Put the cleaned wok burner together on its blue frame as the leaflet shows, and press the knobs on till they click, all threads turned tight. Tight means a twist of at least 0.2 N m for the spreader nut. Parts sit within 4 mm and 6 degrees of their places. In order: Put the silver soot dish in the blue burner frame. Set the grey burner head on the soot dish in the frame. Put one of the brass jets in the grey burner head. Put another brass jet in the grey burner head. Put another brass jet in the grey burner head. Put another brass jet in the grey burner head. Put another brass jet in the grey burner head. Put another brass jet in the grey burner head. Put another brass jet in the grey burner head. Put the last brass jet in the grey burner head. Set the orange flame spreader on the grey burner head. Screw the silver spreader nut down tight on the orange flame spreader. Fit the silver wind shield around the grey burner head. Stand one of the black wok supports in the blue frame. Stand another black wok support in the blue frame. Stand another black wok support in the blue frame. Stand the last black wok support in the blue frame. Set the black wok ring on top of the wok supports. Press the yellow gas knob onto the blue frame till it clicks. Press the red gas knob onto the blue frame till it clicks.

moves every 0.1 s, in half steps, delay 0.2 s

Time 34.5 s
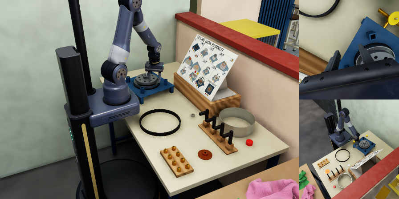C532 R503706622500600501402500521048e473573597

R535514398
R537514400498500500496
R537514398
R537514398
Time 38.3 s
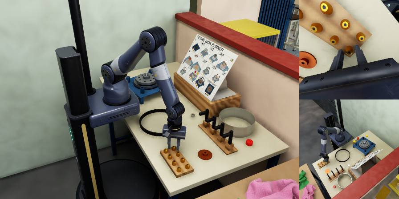C532 R523736507500600500402500521033e499600528

R498498500
R498498500500500500467
hold
hold
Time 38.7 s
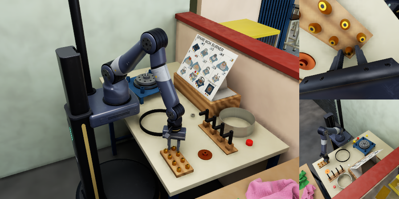C532 R522736507500600500402500521027e499600527

hold
hold
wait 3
R500480502
R500460506
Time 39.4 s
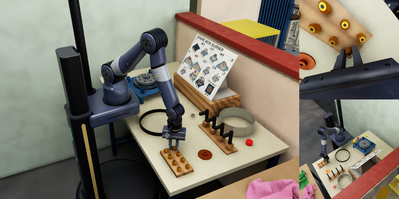C532 R522736507500600500402500521019e499600527

R498452528
R496452556
R494460582
R492466596
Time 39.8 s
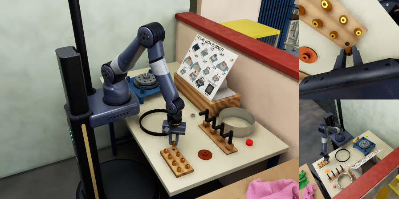C532 R522726515500600500402500521019e495592534

R491470604
R491472604
R491474604
R491476604
